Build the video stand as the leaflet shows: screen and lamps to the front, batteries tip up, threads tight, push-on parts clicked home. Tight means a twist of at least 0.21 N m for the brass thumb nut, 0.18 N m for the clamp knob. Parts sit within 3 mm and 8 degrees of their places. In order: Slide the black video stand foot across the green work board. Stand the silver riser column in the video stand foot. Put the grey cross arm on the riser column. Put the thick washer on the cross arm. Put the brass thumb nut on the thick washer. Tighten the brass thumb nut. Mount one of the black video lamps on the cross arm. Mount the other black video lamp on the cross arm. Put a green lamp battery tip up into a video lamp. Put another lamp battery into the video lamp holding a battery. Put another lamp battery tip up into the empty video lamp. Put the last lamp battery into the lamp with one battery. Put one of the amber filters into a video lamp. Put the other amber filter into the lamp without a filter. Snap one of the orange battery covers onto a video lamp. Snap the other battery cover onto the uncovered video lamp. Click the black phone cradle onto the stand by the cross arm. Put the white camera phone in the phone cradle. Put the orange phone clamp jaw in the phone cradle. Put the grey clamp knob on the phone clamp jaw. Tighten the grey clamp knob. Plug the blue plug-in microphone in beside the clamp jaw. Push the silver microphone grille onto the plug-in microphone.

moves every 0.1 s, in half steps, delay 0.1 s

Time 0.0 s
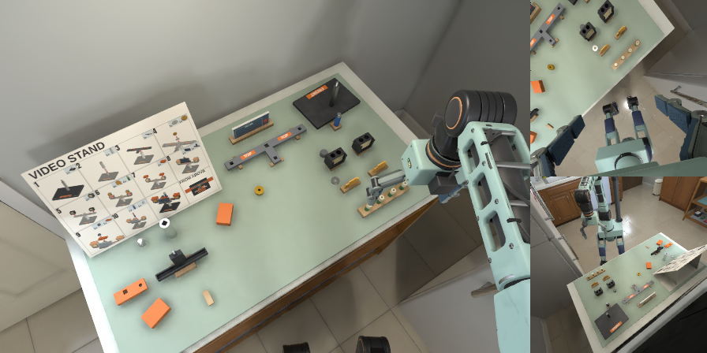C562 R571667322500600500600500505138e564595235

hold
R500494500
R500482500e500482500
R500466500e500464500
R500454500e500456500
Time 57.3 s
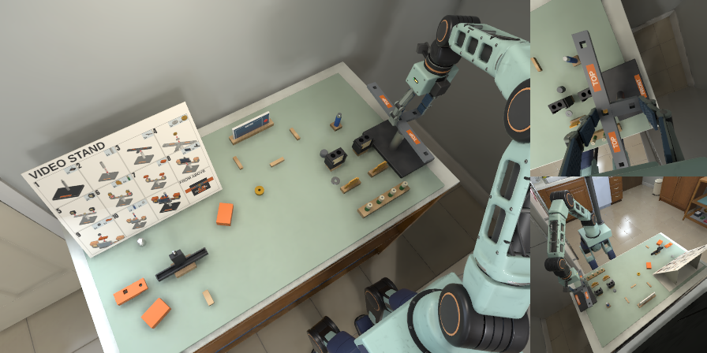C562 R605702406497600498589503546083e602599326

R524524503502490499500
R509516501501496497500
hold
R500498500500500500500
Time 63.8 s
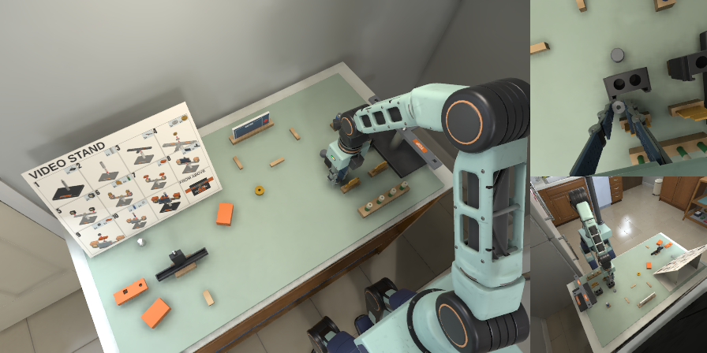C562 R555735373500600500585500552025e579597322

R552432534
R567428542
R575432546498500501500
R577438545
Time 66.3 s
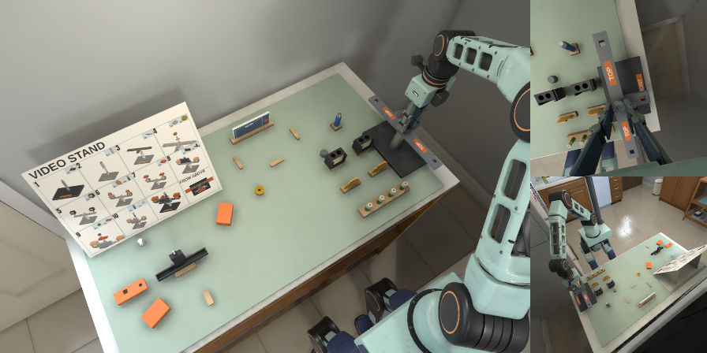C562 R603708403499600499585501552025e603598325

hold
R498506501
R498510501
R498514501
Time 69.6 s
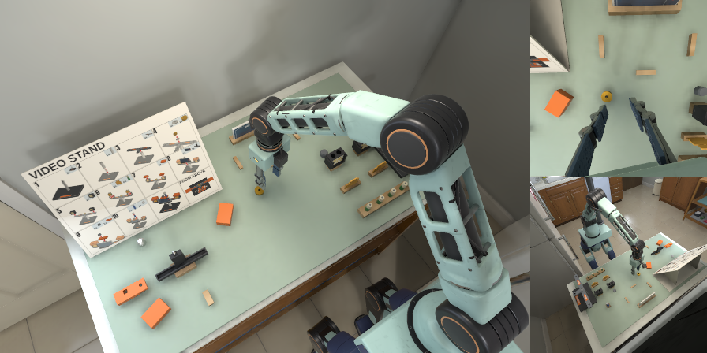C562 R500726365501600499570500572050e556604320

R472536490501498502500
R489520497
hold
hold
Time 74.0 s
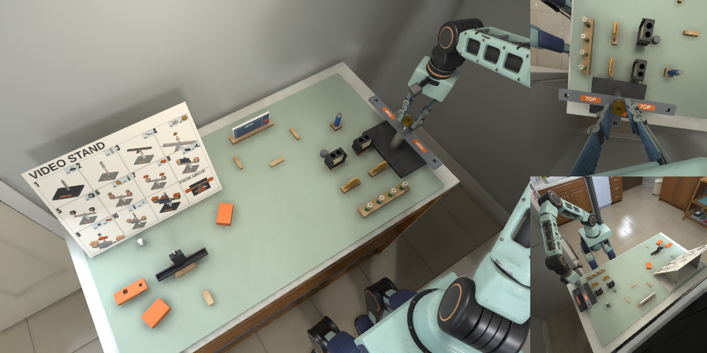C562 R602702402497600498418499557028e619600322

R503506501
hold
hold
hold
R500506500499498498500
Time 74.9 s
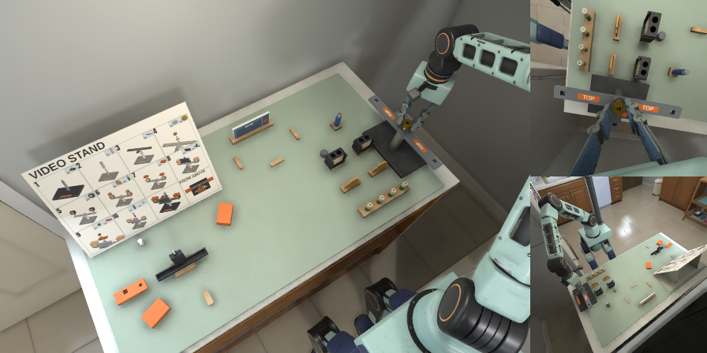C562 R603706403499600498417500555028e620602324

R500512500
hold
hold
hold
hold
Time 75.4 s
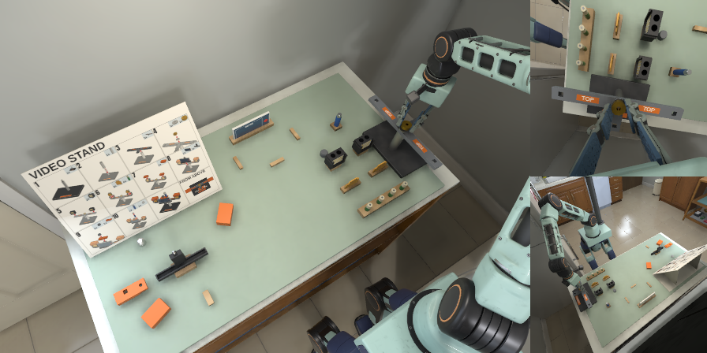C562 R603707403499600499417499555028e620602324

R500502500500508500500
R500502500500548500500
R500502500498592501500
R500502500497610499500
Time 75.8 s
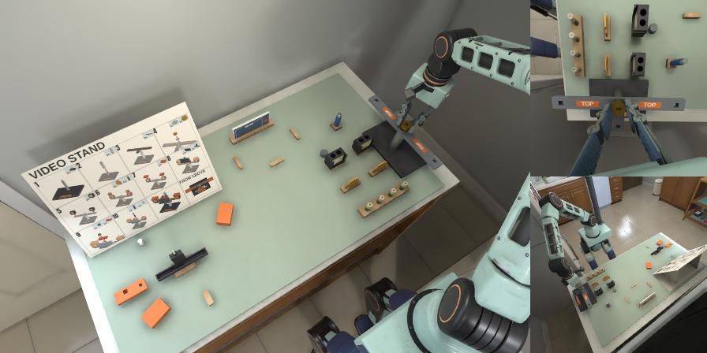C562 R603707403499600499433500574028e618601324

R498502501499614498500
R500502500499614498500
R500502500499614498500
R500502500499614498500
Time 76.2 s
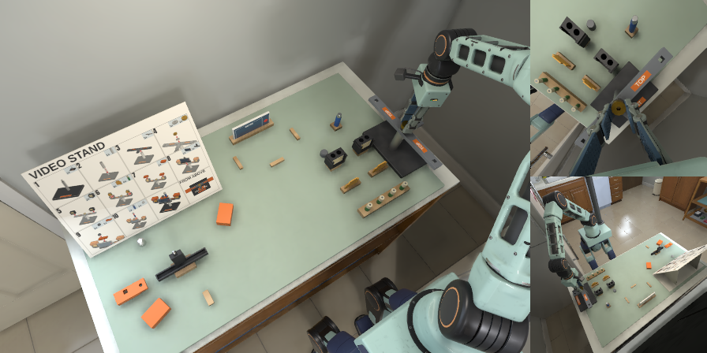C562 R603707403499600499524502597028e610599325

R498502501499616498500
R498502501499612498500
R498502501499616498500
R500502500499616498500e477496501
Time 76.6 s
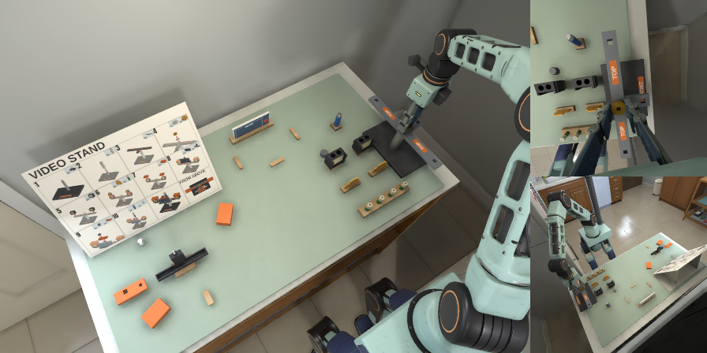C562 R603707403498600498590502544028e603598325

R500502500499614498500
R498502501499612498500
R498502501499614498500
R498502501499616498500
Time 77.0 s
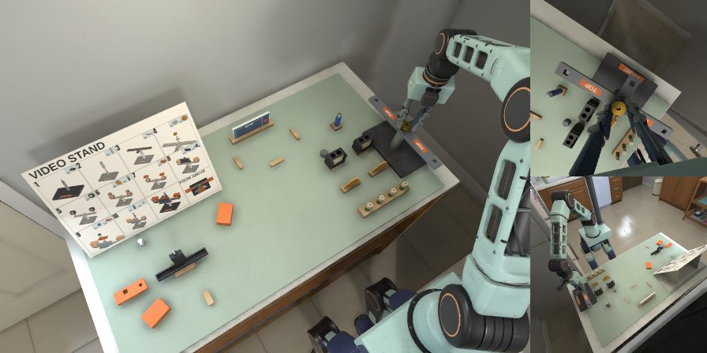C562 R603707403498600499595501469028e599598325

R498502501499612498500
R498502501499614498500
R498502501500616500500
R498502501500616500500
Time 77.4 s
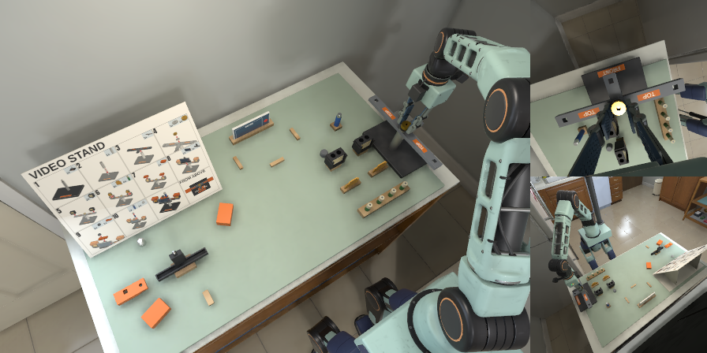C562 R603707403498600498527499404028e590599326

R498502501499612498500
R498502501499616498500
R498502501499616498500
R498502501501614497500
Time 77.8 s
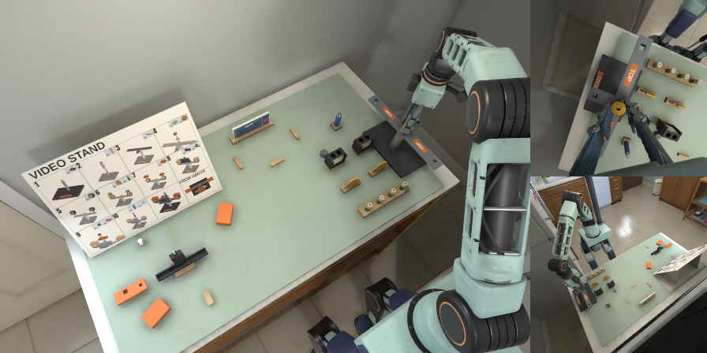C562 R603708403498600498443497418028e584600327

R498502501501606497500
R498500501499566498500
hold
hold
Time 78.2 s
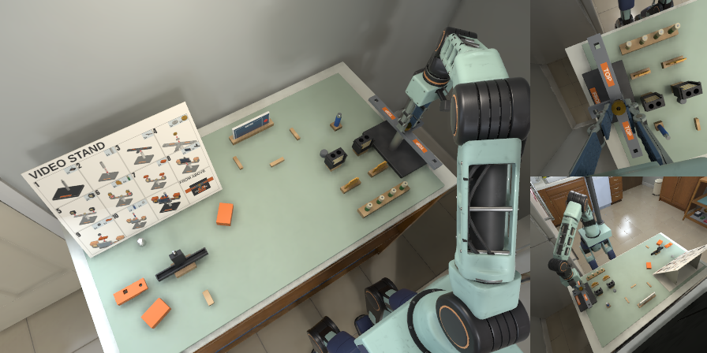C562 R603708403498600499410498456028e580601328

hold
R498500501500500500510
hold
hold
hold
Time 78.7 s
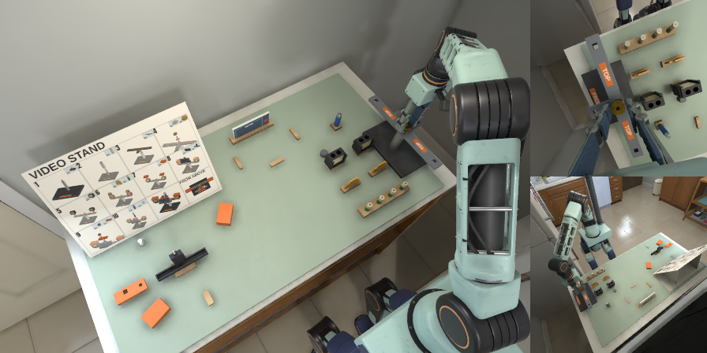C562 R602708403498600499410498456038e580601328

R502502499502472499500
R502502499502426499500e525490494
R502500499500396500500
R501498502501388502500
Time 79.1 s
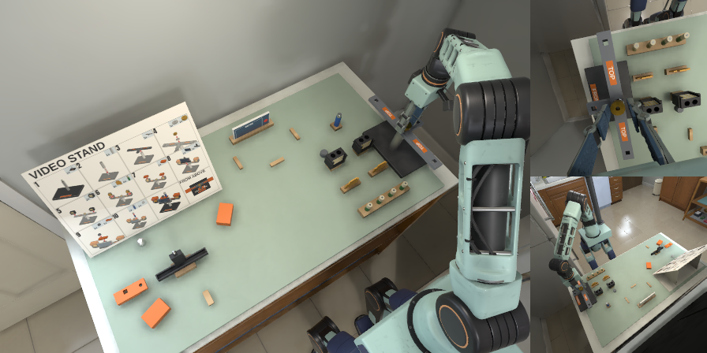C562 R603708403499600499432498427038e584600327

R500498500501386502500
R500500500501384502500
R500500500501386502500
R500500500503386501500
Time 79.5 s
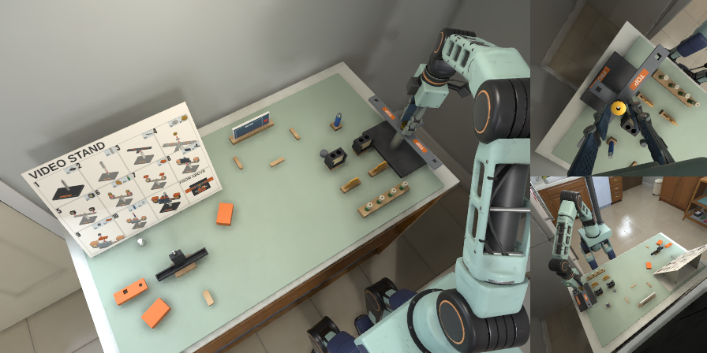C562 R603708403499600499501499400038e589599326

R500500500503388501500
R500500500501386502500
R500500500501384502500
R500500500501386502500
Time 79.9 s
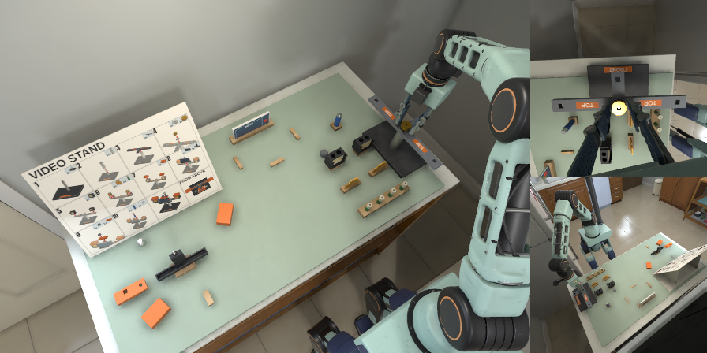C562 R603708403499600499577500437038e595598326

R500500500500386500500
R500500500502386499500
R500500500501386502500
R500500500501386502500e537504499
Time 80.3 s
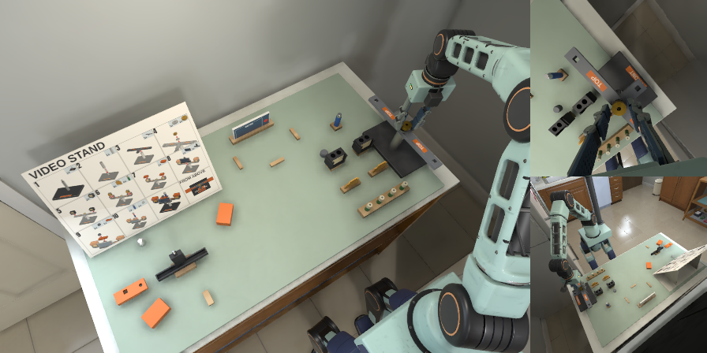C562 R603708403499600499598501518038e601598325

R501502502501386502500
R500500500501388502500
R500500500503384501500
R500500500503386501500
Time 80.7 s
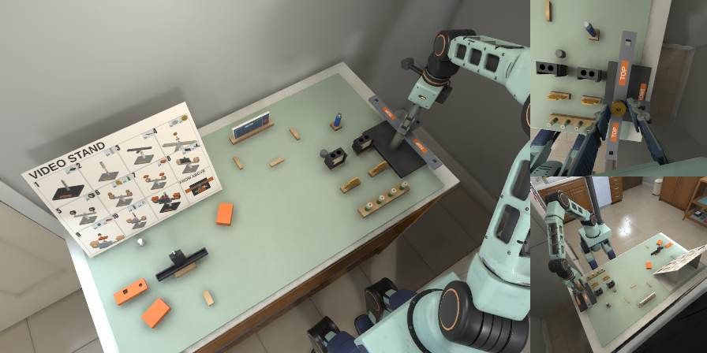C562 R603708403498600499549502587038e608599325

R499500498500386500500
R500500500500386500500
R500500500501384502500
R502500499503388501500
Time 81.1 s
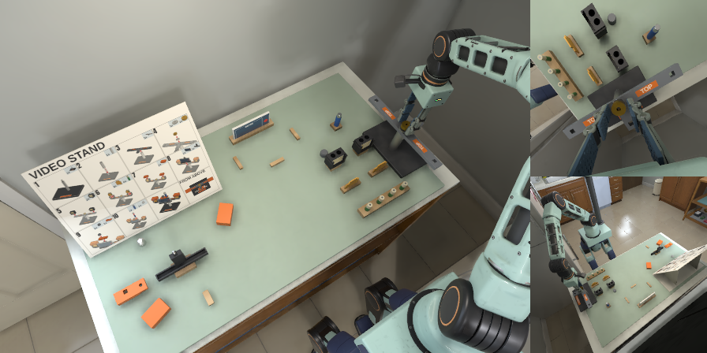C562 R602708403499600499464501593038e615601325

R500500500503412501500
R500502500500456500500
R500502500500490500462
R498500501
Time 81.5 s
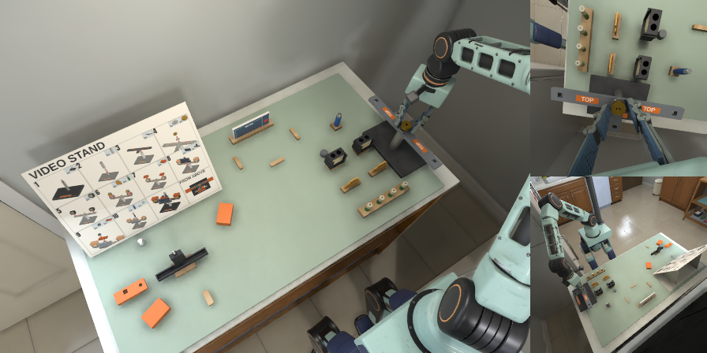C562 R603708403499600499417500555038e619602324

R500498500500502500500
hold
hold
hold
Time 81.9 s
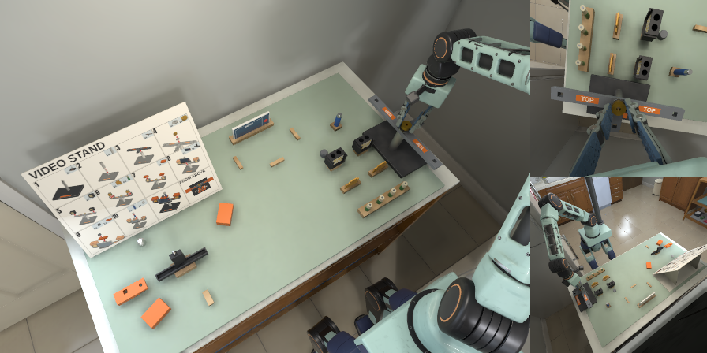C562 R603708403499600499417499555028e619602324

R500500500500526500500
R500500500500572500500
R500500500497604499500
R500500500499612498500e475492501
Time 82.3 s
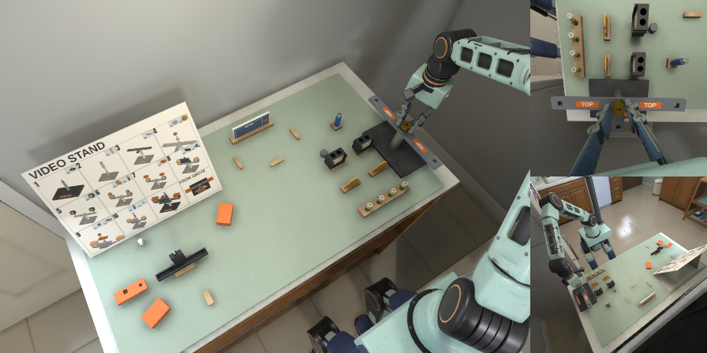C562 R603708403499600499434500575028e617601324

R500500500499614498500
R500500500500614500500
R498500501500612500500
R498500501499614498500
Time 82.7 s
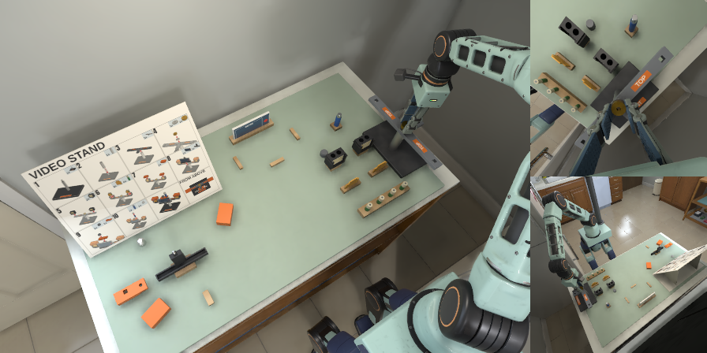C562 R603708403498600499525502597028e610599325

R498500501499614498500
R498500501499616498500
R498500501499614498500
R498500501499616498500
